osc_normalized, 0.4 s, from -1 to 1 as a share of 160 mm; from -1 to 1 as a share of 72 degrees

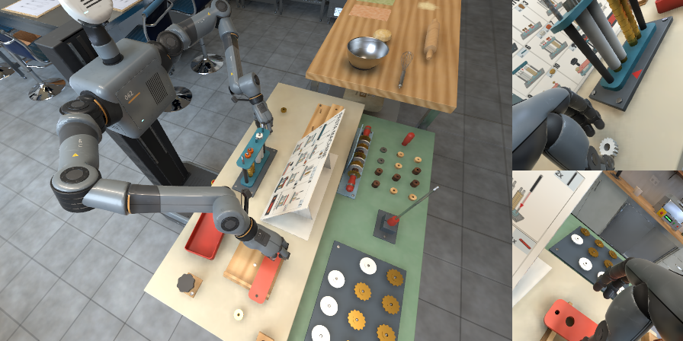R 744 -279 130, -1 0 -100, 100 0 -1, 70, tips 17 4 123, 27 90 125, 6 90 125, -13 40 67. L 488 223 37, 0 0 -100, -86 51 0, 37, tips 17 -20 124, 26 -73 125, 6 -73 125, -13 -40 67. Base. Camera 816 -445 857, -27 46 -85, 90 43 -5

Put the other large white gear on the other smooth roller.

[0.000, 0.000, 0.000, 0.000, 0.000, 0.000, -0.46, 0.000, 0.000, 0.000, 0.000, 0.000, 0.000, 0.000, 0.000, 0.000, 0.000, 0.000, 0.000, 0.002, 0.000, -0.110, 0.000, 0.000, 0.000, 0.57, 0.000, -0.036, 0.000, -0.003, 0.038, 0.000, 0.000, 0.039, 0.000, 0.000, 0.000, 0.000, 0.000, 0.000, 0.000]
